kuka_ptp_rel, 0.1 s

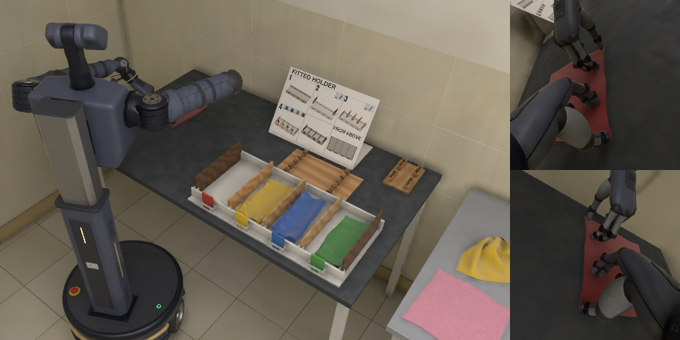R joints 90 41 -122 106 -136 28 -126, 519 -101 7, 2 3 -100, 74 67 3, 48, tips 15 15 124, 24 78 125, 6 78 125, -10 40 66, -21 39 59. L joints 66 18 -76 56 105 -67 -72, 592 36 6, -1 -3 -100, 14 99 -3, 47, tips 15 -16 124, 24 -78 126, 7 -78 126, -10 -40 66, -21 -39 60. Torso joints 680. Base. Camera -1234 -793 1336, 74 12 -66, 19 -98 2

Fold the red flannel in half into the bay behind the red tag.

R: PTP_REL {A1 0.03, A2 -0.10, A3 -0.07, A4 -0.16, A5 0.16, A6 -0.11, A7 -0.07}
R: GRIP(47.6)
L: PTP_REL {A1 -0.04, A2 -0.26, A3 0.04, A4 -0.54, A5 0.05, A6 -0.07, A7 -0.31}
L: GRIP(47.3)
L: SET_index({index_x 0.0, index_y -0.8, index_z -1.0})
L: SET_middle({middle_x 0.0, middle_y 0.2, middle_z -1.0})
